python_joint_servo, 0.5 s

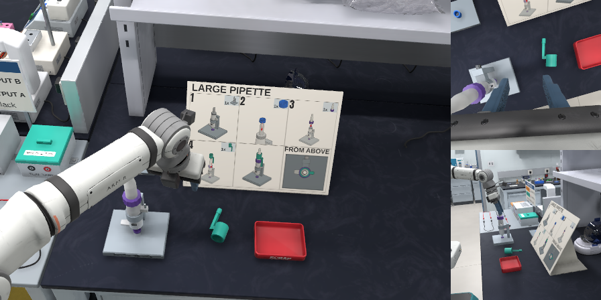R joints 29 10 86 6 68 153, 543 -245 233, 29 -5 -95, -7 -100 3, 52. Torso joints 338. Camera -37 -391 977, 68 7 -73, 16 -98 6
arm.servo_j([0.511, 0.175, 1.495, 0.111, 1.188, 2.672])
arm.gripper.move(0.052)
torso.move(0.338)

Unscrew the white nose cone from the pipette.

arm.servo_j([0.348, 0.229, 1.223, 0.017, 1.632, 2.802])
